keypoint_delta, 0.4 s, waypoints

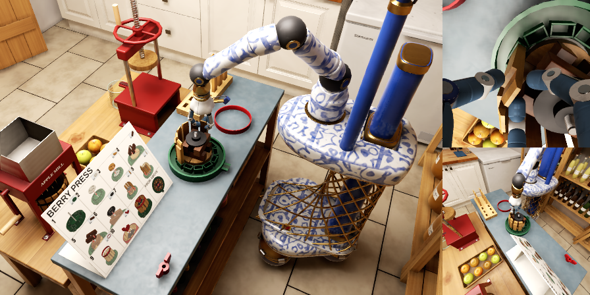R -54 1015 1054, 2 100 10, -38 10 -92, 24, tips 0 -21 146, 17 10 146, -16 11 146. Base. Camera 1164, 1 74 67, 100 -1 0

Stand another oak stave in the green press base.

R504432527505499507498501494t500498500i504502501m495502500 B500500500
